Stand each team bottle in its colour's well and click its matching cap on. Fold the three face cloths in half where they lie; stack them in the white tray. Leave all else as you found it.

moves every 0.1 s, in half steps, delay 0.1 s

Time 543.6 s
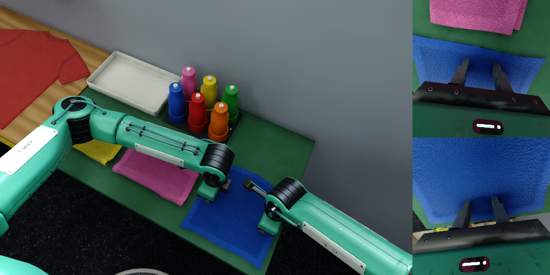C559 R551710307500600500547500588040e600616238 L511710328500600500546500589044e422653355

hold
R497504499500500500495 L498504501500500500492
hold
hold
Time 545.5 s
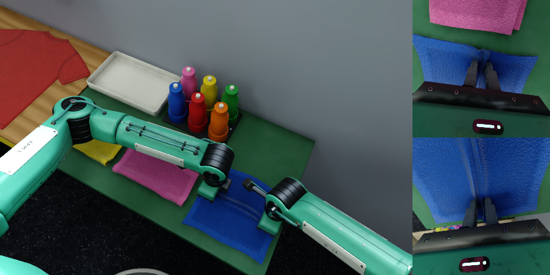C559 R551709307500600501546499589009e600616238 L512710328500600500547500589009e422653355

hold
hold
R499504496498500501495
R499504496498500501495
R499504498
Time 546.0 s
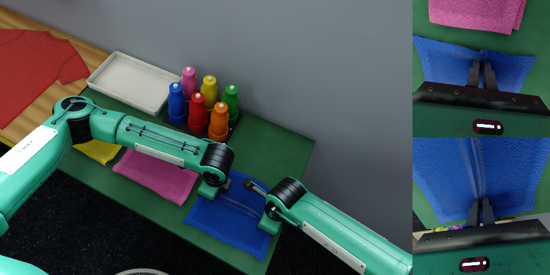C559 R551709307500600500546500589006e600616238 L512710328501600500547500589009e422653355

hold
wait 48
R499500498501500497500 L497500499500500500500
R499494498 L497494499502500499500
R500484500503500497500 L497484499504500499500
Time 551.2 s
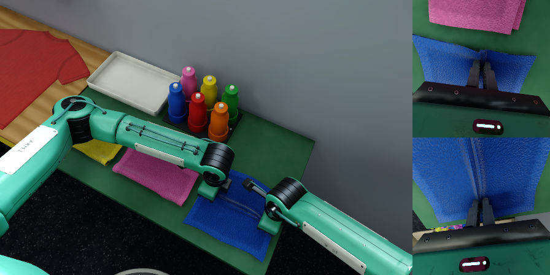C559 R551709307501600501546499589006e600616237 L512709328501600501546499589008e422653355

R500472500505500496500 L498474501506500498495
R499462503507500496500 L499464504508500497500
R500456506509500495500 L500458506507500496500
R504454511509500495500 L501454510509500495500
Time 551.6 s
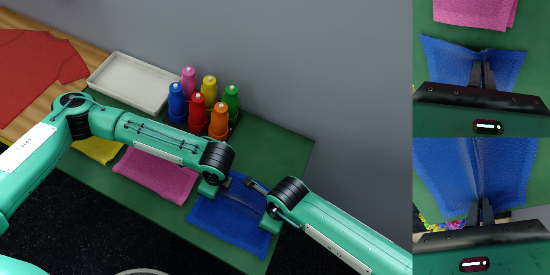C559 R552700308504600507546492588006e601613235 L512701329504600506546493588005e422649356

R506456513509500495500e501476491 L505456513509500495500
R508458516509500495500 L508456516509500497500
R508458518509500495500 L507458521509500497500
R510460522509500495500 L508460523509500495500
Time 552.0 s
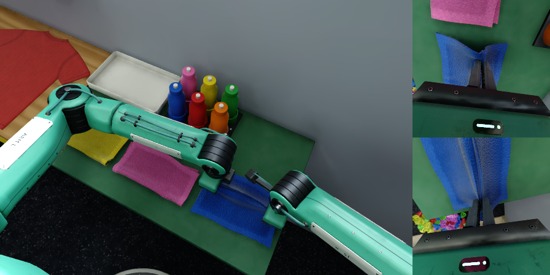C559 R554691312507599514546485587006e601608233 L514692334507599513546485588004e423643357

R510460524509500495500 L510460524509500495500
R510462524509500495500 L510462524509500495500
R512464521509500495500 L510464524509500495500
R509468520509500495500 L507468521509500497500
